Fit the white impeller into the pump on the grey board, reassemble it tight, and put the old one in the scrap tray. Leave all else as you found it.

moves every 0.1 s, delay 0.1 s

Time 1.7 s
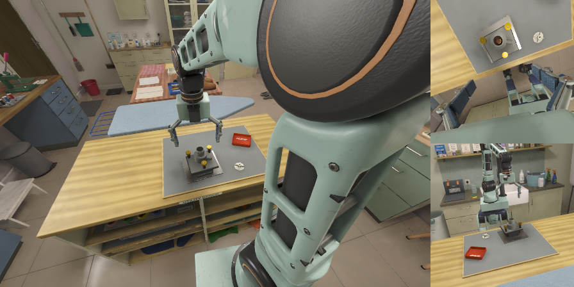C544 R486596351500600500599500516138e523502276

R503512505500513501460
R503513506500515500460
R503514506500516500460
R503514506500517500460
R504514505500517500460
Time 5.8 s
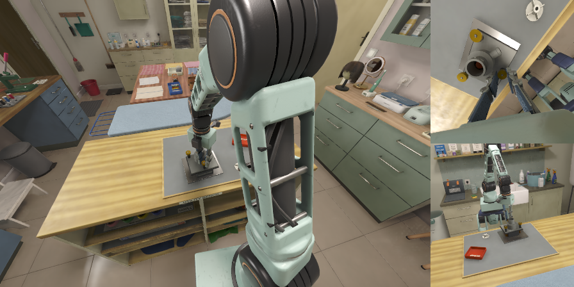C544 R490631358500600500589500454024e514508293

R500500500500495500500
R500500500500491500500
R500500500500493500500
hold
hold
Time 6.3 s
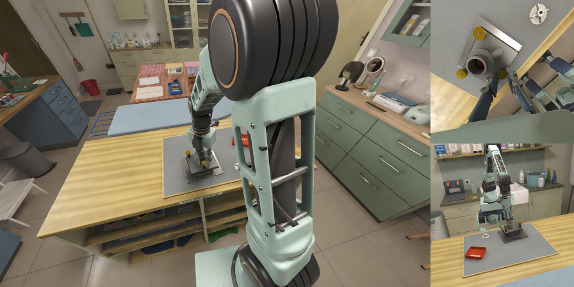C544 R490631358500600500593500462024e514508293

R500500500500481500500
R500500500500462500500
R500500500500456500500
R500500500501455500500
R500500500501456500500
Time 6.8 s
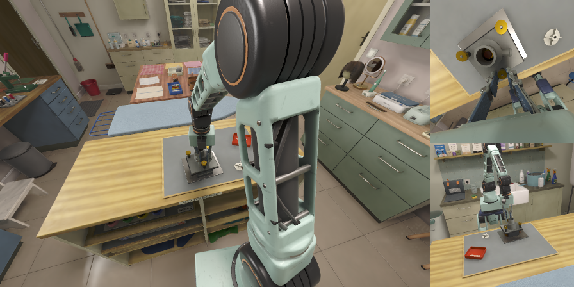C544 R490631358500600500599500514024e516507294

R500500500501459500500
R500500500500474500500
R500500500500490500500
hold
hold
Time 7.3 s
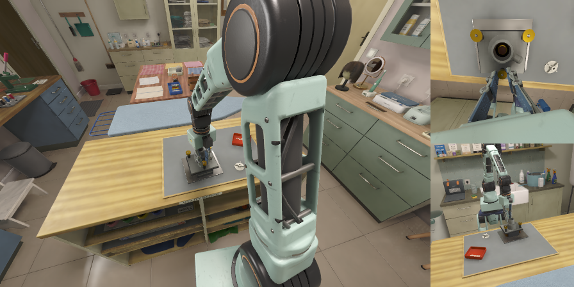C544 R490631358500600500581500559024e518507295

R500500500500501500510
R500500500500501500505
hold
hold
R500500500500501500500
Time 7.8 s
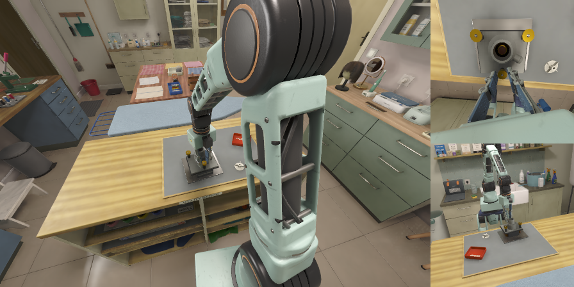C544 R490631358500600500581500558029e518507295

R502500501500508500500
R504500500500515500500
R505500494500517500500
R506500488500515500500
R501500489500509500500
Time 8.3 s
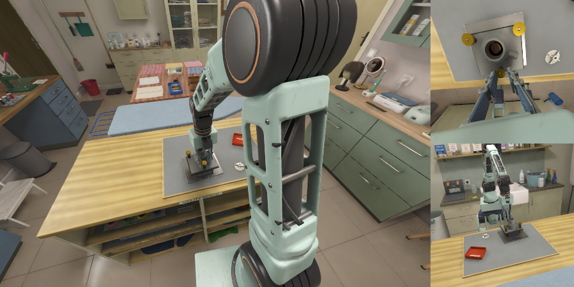C544 R491631356500600500591500541029e518507293

R495500495
R492500505
R493500513
R492500517
R493500516
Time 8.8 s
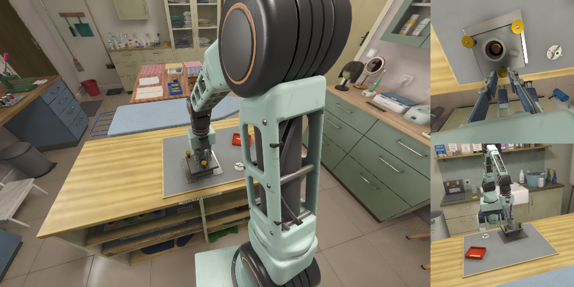C544 R489631357500600500593500536029e517507293

R498500511
R504500506
R507500496
R507500488
R507500483
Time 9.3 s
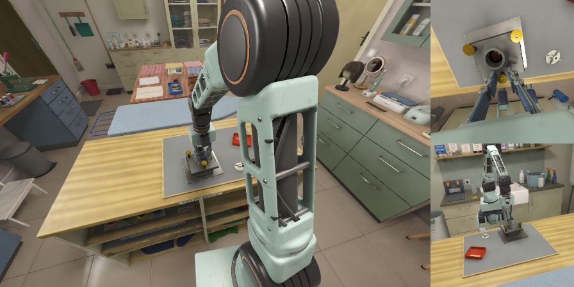C544 R490631360500600500593500536029e517508296

R508500483
R501499488
R495499495
R492500505
R493501512
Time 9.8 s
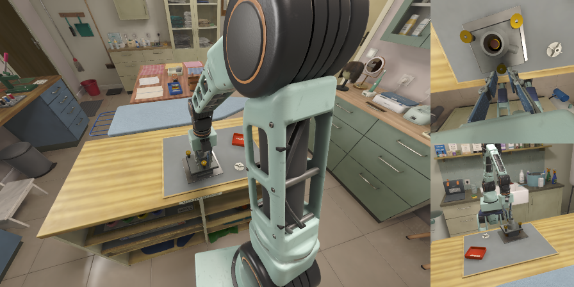C544 R490631354500600500593500536029e518506291

R491501517
R493501516
R498501511
R504500505
R508500496
